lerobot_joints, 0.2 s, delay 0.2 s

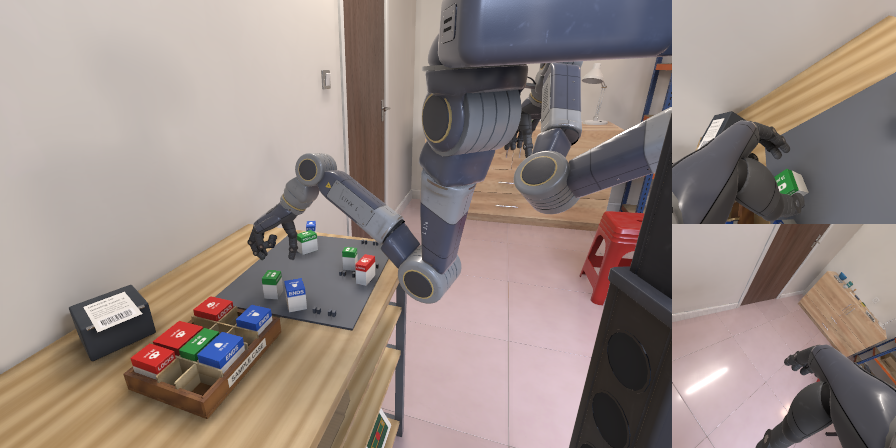R joints -54 64 46 97 -49 -97 -15, 533 -64 1058, 0 0 -100, 100 0 0, 96, tips 15 -12 123, 21 106 124, 4 106 125, -13 107 122, -28 104 102. L joints 22 20 30 104 -25 -86 21, 339 553 877, 1 1 -100, -18 -98 -1, 54, tips 15 -12 125, 24 -82 126, 7 -81 125, -10 -40 66, -21 -40 59. Torso joints 581. Base. Camera -450 377 1259, 93 4 -37, 2 -100 -5
{"right_j1.pos": -54.5, "right_j2.pos": 64.1, "right_j3.pos": 46.2, "right_j4.pos": 97.1, "right_j5.pos": -48.9, "right_j6.pos": -96.9, "right_j7.pos": -15.5, "right_grip.pos": 100, "right_thumb_x.pos": 14.9, "right_thumb_y.pos": -12.0, "right_thumb_z.pos": 123.1, "right_index_x.pos": 21.1, "right_index_y.pos": 105.6, "right_index_z.pos": 124.2, "right_middle_x.pos": 3.9, "right_middle_y.pos": 106.3, "right_middle_z.pos": 125.3, "right_ring_x.pos": -12.6, "right_ring_y.pos": 106.7, "right_ring_z.pos": 121.6, "right_little_x.pos": -28.2, "right_little_y.pos": 104.4, "right_little_z.pos": 102.2, "left_j1.pos": 21.8, "left_j2.pos": 20.3, "left_j3.pos": 30.1, "left_j4.pos": 103.6, "left_j5.pos": -25.1, "left_j6.pos": -85.5, "left_j7.pos": 20.5, "left_grip.pos": 57, "left_thumb_x.pos": 15.2, "left_thumb_y.pos": -11.7, "left_thumb_z.pos": 124.6, "left_index_x.pos": 23.9, "left_index_y.pos": -81.8, "left_index_z.pos": 125.7, "left_middle_x.pos": 6.5, "left_middle_y.pos": -80.7, "left_middle_z.pos": 125.2, "left_ring_x.pos": -9.7, "left_ring_y.pos": -40.2, "left_ring_z.pos": 65.9, "left_little_x.pos": -21.3, "left_little_y.pos": -39.6, "left_little_z.pos": 59.4, "t1.pos": 580.9, "forward.pos": 0.0, "left.pos": 0.0, "turn_left.pos": 0.0}

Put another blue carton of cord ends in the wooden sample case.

{"right_j1.pos": -54.5, "right_j2.pos": 64.1, "right_j3.pos": 46.2, "right_j4.pos": 97.2, "right_j5.pos": -48.9, "right_j6.pos": -96.9, "right_j7.pos": -15.5, "right_grip.pos": 100, "right_thumb_x.pos": 14.9, "right_thumb_y.pos": -12.0, "right_thumb_z.pos": 123.1, "right_index_x.pos": 21.1, "right_index_y.pos": 105.6, "right_index_z.pos": 124.2, "right_middle_x.pos": 3.9, "right_middle_y.pos": 106.3, "right_middle_z.pos": 125.3, "right_ring_x.pos": -12.6, "right_ring_y.pos": 106.7, "right_ring_z.pos": 121.6, "right_little_x.pos": -28.2, "right_little_y.pos": 104.3, "right_little_z.pos": 102.2, "left_j1.pos": 23.0, "left_j2.pos": 29.2, "left_j3.pos": 24.6, "left_j4.pos": 90.8, "left_j5.pos": -10.7, "left_j6.pos": -79.5, "left_j7.pos": -2.6, "left_grip.pos": 58, "left_thumb_x.pos": 15.4, "left_thumb_y.pos": -11.3, "left_thumb_z.pos": 124.8, "left_index_x.pos": 23.5, "left_index_y.pos": -81.1, "left_index_z.pos": 125.3, "left_middle_x.pos": 6.5, "left_middle_y.pos": -82.0, "left_middle_z.pos": 125.2, "left_ring_x.pos": -9.9, "left_ring_y.pos": -40.2, "left_ring_z.pos": 65.7, "left_little_x.pos": -21.3, "left_little_y.pos": -39.2, "left_little_z.pos": 59.8, "t1.pos": 581.0, "forward.pos": 0.0, "left.pos": -0.2, "turn_left.pos": 0.0}
